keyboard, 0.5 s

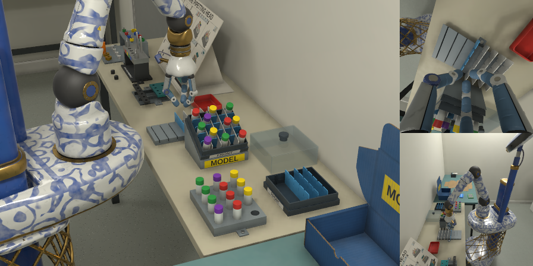R -67 708 1542, -1 100 -1, 94 1 34, 16, tips 0 -17 146, 14 8 147, -13 8 147. Base. Camera 818, -1 47 88, 100 2 0

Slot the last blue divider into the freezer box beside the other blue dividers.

> a2 f58 w1
